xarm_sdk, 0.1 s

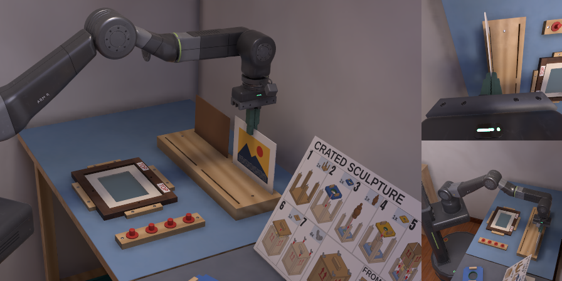R 560 -551 173, 0 0 -100, -75 66 0, 1. Base. Camera -983 -976 905, 85 30 -43, 34 -94 3
arm.set_servo_cartesian([559.8, -551.2, 172.7, 179.7, 0.0, -131.1])
arm.set_gripper_position(5)
base.move(0.0, 0.0, 0.0)

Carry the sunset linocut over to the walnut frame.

arm.set_servo_cartesian([554.1, -540.1, 193.4, 180.0, -0.1, -131.0])
arm.set_gripper_position(4)
base.move(-0.2, 0.0, 0.0)
